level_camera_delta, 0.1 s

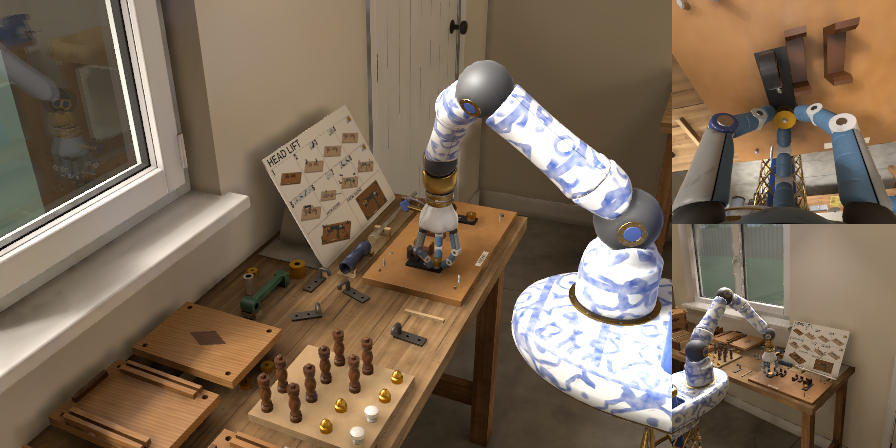R 195 849 1380, 0 100 0, 94 0 35, 23, tips 0 -20 147, 18 11 147, -15 9 146. Base. Camera 893, -2 47 88, 100 5 0

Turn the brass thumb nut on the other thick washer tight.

R500500500501491501485t500502499i497498499m503498499 B500500500
